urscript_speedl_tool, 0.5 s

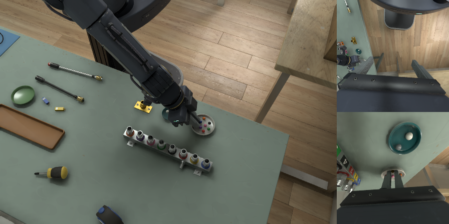R 99 786 443, 54 84 -7, 14 0 99, 9. L 96 474 770, 0 100 0, 56 0 83, 110. Camera 808, 1 85 52, 100 -2 0

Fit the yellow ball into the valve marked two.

speedl(in_tool([-0.042, -0.018, -0.059, -0.05, 0.15, -0.13]), a=5) # right
rq_move(236) # right
speedl(in_tool([0.000, 0.000, 0.000, 0.00, 0.00, 0.00]), a=5) # left
rq_move(0) # left
